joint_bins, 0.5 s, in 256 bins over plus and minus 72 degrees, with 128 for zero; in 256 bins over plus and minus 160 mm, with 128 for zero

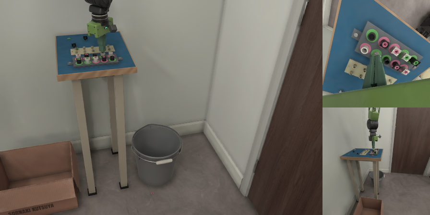R joints 6 62 97 0 21 85, 893 -83 830, 0 0 -100, -100 0 0, 0. Torso joints 816. Camera -46 -848 1401, 73 37 -58, 47 -88 4

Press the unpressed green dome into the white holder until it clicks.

128 129 128 128 127 128 1 128
